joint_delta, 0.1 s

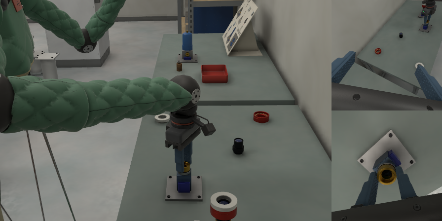R joints 22 81 -44 118 -109 76 81, 559 -524 84, 0 0 -100, -71 -71 0, 33. L joints 36 33 -8 122 -94 86 -43, 700 180 461, 30 -82 -49, -92 -11 -38, 110. Torso joints 825. Camera 300 -1414 672, 21 88 -42, 97 -25 -3

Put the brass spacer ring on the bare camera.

R487499515499502499762490
